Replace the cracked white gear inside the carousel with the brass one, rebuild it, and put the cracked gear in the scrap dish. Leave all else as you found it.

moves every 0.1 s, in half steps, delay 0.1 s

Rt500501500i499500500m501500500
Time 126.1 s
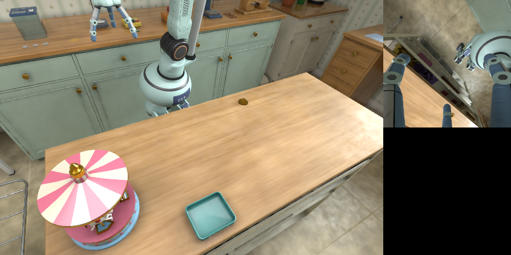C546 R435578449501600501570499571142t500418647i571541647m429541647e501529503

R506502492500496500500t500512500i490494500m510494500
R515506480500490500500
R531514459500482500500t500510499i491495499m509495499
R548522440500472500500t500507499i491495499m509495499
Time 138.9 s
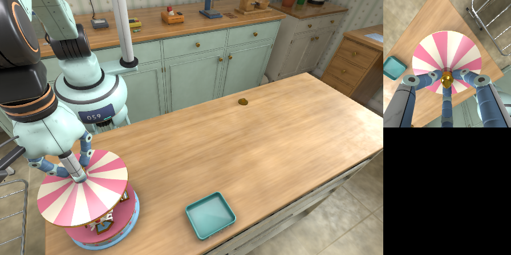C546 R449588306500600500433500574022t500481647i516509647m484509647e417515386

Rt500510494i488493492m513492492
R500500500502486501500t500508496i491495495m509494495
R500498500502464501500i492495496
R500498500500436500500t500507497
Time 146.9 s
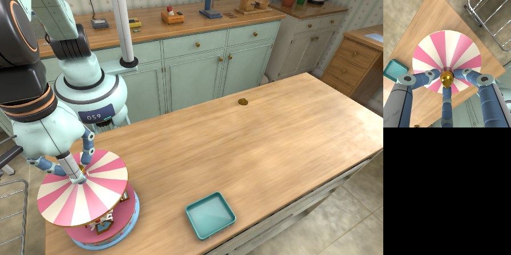C546 R450588306500600501438499579031t500476646i520512646m480512646e417516386

Rt500504500i496498500m504498500
Rt500504500i496498500m504498500
Rt500505500i496498500m504498500
Rt500502499i497498499m503498499
Rt500506496i491495495m508495495
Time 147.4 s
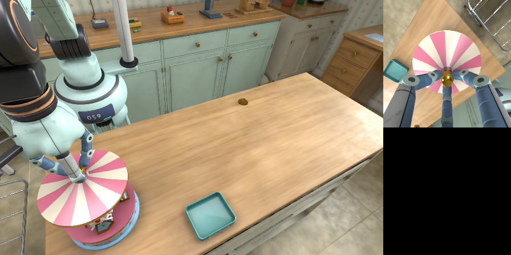C546 R450588306500600501439499579021t500481647i516510647m484509647e417516386

Rt500511494i486492491m514492491
R500500500500496500500i486492492
R500500500500476500500m513493493
R500498500500450500500i487492493
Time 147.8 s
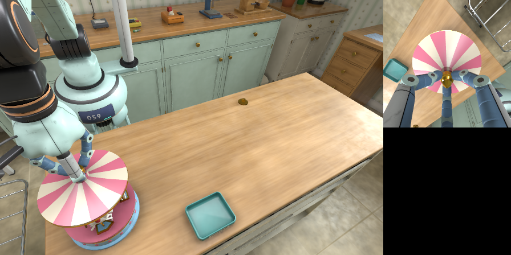C546 R450588306500600501436499577019t500482646i515509646m485508645e417516386

R500498500500422500500
R500500500500402500500t500506497i492494495m509497496
R500498500500392500500t500507497i491493495
R500498500500390500500t500508497i490492494m511496495
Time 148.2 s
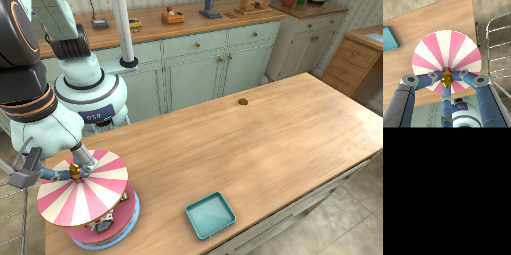C546 R449588306499600501403499525019t500482646i515509646m485508646e417516386

R500500500500390500500t500509496i488491493m513495494
R502500501500392500500t500510496m513494493
R502500501500390500500
R502500501500388500500m513494493
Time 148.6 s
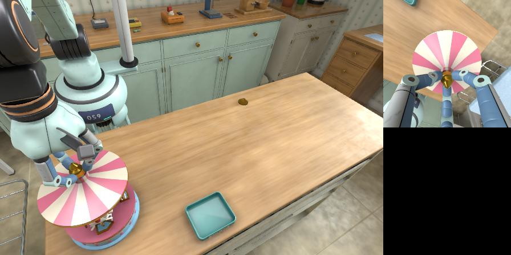C546 R449588306499600500416500446019t500482646i515509646m485508646e417515386

R500500500502390501500
R500500500502390501500
R502500501500388500500
R502500501500390500500
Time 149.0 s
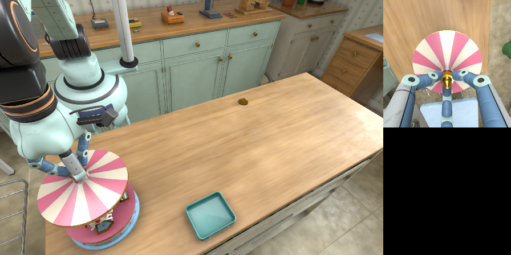C546 R449588306500600501484500401019t500483646i515509646m485508646e417516386

R502500501500390500500
R502500501502390501500
R502500501502390501500
R502500501500390500500i488490493m514495493
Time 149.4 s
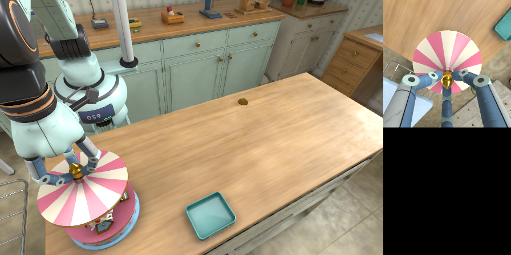C546 R449588306500600501561501421019t500482646i515509646m485508646e417516386

R501500503500388500500
R501500503500390500500
R501500503500390500500
R499500502500390500500
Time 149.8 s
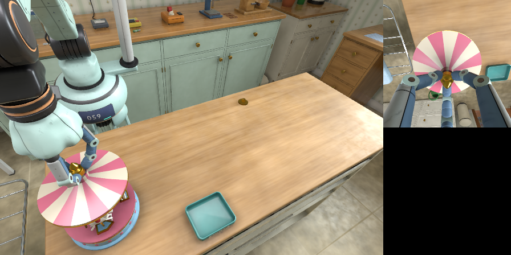C546 R450588306500600501600500492019t500482646i515509646m485508646e417516386

R499500502500390500500
R499500502499390502500
R499500502499390502500
R499500502500390500500
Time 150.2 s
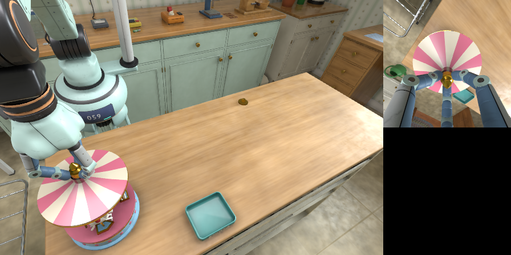C546 R450588306500600500573500568019t500482646i515509646m485508646e417515386

R500500500502392501500
R500500500500394500500
R500500500500420500500
R499500502500452500500
